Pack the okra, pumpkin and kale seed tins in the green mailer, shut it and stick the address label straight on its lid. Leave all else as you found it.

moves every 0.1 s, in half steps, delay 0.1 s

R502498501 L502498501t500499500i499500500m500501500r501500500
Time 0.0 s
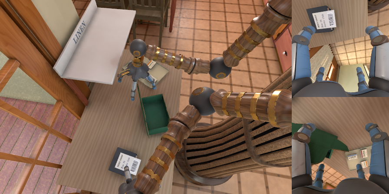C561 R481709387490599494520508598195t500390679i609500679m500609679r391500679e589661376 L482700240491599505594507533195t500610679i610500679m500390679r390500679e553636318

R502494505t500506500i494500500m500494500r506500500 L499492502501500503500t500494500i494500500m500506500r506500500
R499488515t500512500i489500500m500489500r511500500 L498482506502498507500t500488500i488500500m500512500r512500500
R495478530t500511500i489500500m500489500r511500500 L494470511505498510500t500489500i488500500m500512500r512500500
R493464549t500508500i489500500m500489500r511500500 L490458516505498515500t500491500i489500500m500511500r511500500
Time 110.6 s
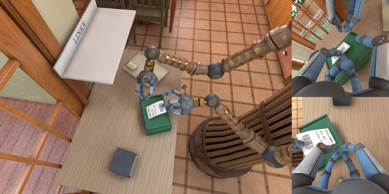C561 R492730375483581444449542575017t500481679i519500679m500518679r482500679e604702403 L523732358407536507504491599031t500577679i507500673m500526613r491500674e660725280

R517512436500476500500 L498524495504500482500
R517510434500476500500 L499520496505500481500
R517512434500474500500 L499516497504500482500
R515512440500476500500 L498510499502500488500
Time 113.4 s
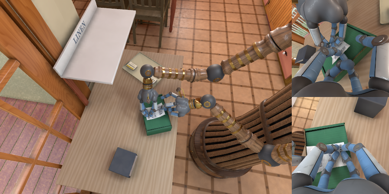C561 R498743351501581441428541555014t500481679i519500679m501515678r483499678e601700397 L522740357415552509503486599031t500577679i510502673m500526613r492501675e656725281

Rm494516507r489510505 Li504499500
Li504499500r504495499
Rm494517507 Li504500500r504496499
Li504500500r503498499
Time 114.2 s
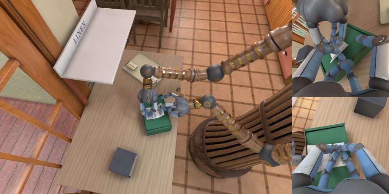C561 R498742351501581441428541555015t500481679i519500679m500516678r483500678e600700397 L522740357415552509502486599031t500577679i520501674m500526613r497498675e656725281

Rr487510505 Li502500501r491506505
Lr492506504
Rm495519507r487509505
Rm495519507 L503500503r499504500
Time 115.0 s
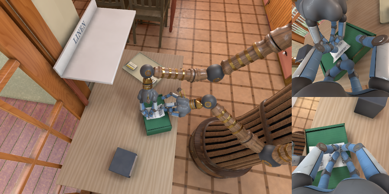C561 R498742351501581441428541555016t500481679i519500679m500517678r483500678e600700397 L523740357415552509502486599032t500577679i524502676m500526613r485501681e657725281

Rm495521508 L552492510r509501496
L561496509r509501496
Rm497522509r486509506 L554508504i498499501r502499498
L540520500i496499500r500499499
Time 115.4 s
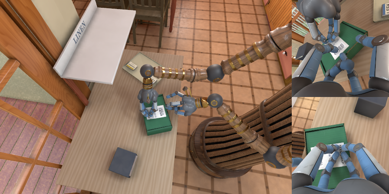C561 R498742351501581441428541555016t500481679i519500679m499517678r482500679e600700397 L533740359415552510503486599032t500577679i524502676m500526613r493501678e663725278

R502518501 L522540493i496499500
L509556488i498499501
L501558485
Rm498522508 L498550487i501500501
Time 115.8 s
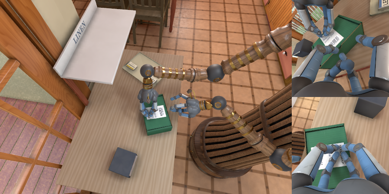C561 R498742351501581441428541555016t500481679i519500679m499517678r482501679e600700397 L539748357415552509502486599031t500577679i521500677m500526613r493500677e669724276

Rr485508505 L495534492i501500501
Rm498523508r485507505 L493520495i501500501
L494508498
hold
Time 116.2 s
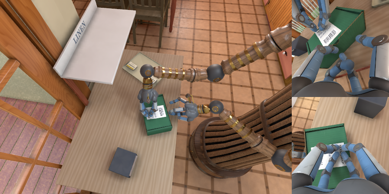C561 R498742351501581441428541555016t500481679i519500679m499517678r482501679e600700397 L538756355415552509502486599031t500577679i522500678m500526613r493500677e671724275

Rm499523509
Rm499524509r486507506 Li501500501
hold
Rm499524509
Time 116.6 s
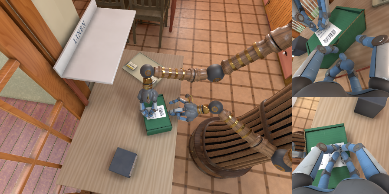C561 R498742351501581441428541555016t500481679i519500679m499517678r482501678e600700397 L538756355415552509502486599031t500577679i522500679m500526613r493500677e670724275

Rr485506506 L499500502
Rm500525509
Li501500500
Li502500500
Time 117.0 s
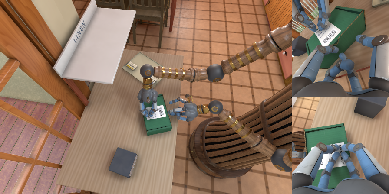C561 R498742351501581441428541555017t500481679i519500679m500518679r482501678e600700397 L537756356415552509502486599031t500577679i522500679m500526613r493500677e670724275

Rr485506507
hold
R511514500m499525509r485505507 Li501500501
R519510500 Li500500501
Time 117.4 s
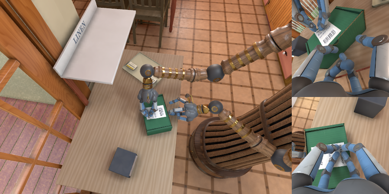C561 R498742351501581441428541555017t500481679i519500679m501518679r482501679e600700397 L537756356415552509503486599031t500577679i523500678m500526613r493500677e670724275

R529512502r484504506 Li498500501
R535514504
R539516503m494517505r486501505 Li499499500
R542518502m488513504r487500504 Li501499500
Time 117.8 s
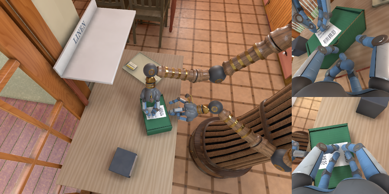C561 R503741352500581441427540555027t500481679i519500679m511528683r480504680e605703397 L537756356415552509503486599031t500577679i520500679m500526613r493500677e670724275

R544518503m484508503r488499504 Li503499500
R541518504m482506503 Li504499500
R541518504m481504502r490499504
R542516502m482503501 Li505500501
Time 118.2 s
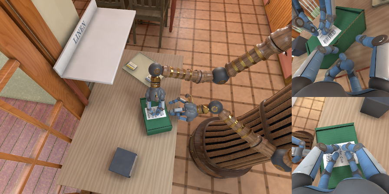C561 R510742353499581441427540556026t500481679i519500679m508527682r478502680e611708398 L537756356415552509503486599031t500577679i521500678m500526613r493500677e670724275

R542516502m485503501r491499503
R539516503m485503501r492500503 Li505501502
R535514502m486504502r492500503 Li502501502
R531512503m487505502r492500503 Li500502501
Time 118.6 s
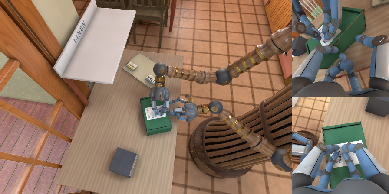C561 R517742354500581441427540556020t500481679i519500679m500521680r479500680e617711398 L537756356415552509502486599031t500577679i522500678m500526613r493500677e670724275

R521512501m490506502r493500503 Li498502501
hold
R507510498m493507503 Li499500501
R507510498r494501503 Li501498501
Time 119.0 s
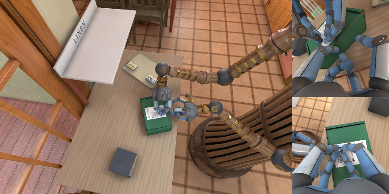C561 R520743354501581441427541555017t500481679i519500679m496518678r480499680e620713398 L537756356415552509502486599031t500577679i520502679m500526613r493500677e670724275

Rm495508504 Li503497501
Li504496500
Rt500498500i502500500m496510504r493502502 L503500499t500502500i509499500m500493520r491500501
R505502498t500493500i507500500m497517504r486502502 L510498497t500497500m500444565r478500501
R505490498t500487500i513500500m498525503r479502501 L518494496t500492500i508501501
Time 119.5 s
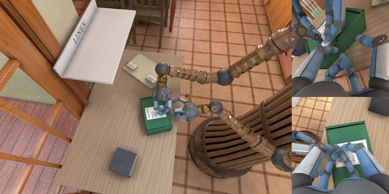C561 R520743355501581441428541555018t500480679i519500679m495518678r479499679e620713398 L538756356415552509503486599035t500578679i524499678m500523625r489500677e670724275

R504468499t500486500i514500500m499530502r475502500 L534488489501500498500m500454539r485500501
R505448504500502500500m500527501r480501499 L546484478499500497500t500495500
R504438529500510500500m504509500r498499499 L537470456496502494500t500493500e532492475
R508442560500520500500m505493499r507499499 L516456433493502491500t500489500
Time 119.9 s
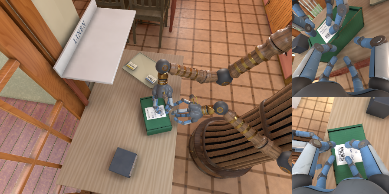C561 R520735355500581441429541557062t500466679i533500679m494547680r455501679e619712398 L545753352416554509503487599078t500569679i530500679m500471678r471500678e676723272

R509450580500528500500m505488499r510499500 L499448421492502487500t500489500
R509454586500530500500m503490499 L491446414490502486500t500488500
R508460579499528497500 L489446413488504485500t500488500
R507466569499524497500 L490448416488504485500t500488500
